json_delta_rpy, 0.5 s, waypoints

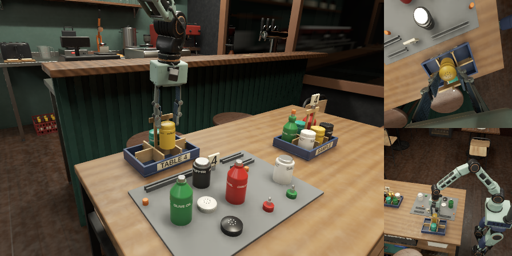R 553 140 159, 1 11 -99, -99 14 0, 48. Base. Camera 181 -465 416, 57 73 -37, 79 -61 2

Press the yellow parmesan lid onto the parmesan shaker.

{"arm": {"position": {"x": 0.2, "y": -0.1, "z": -17.6}, "rotation": {"roll": 0.1, "pitch": 0.0, "yaw": -0.1}, "grip": 0.27}, "base": {"forward": 0.1, "left": 0.0, "turn_left": 0.0}}
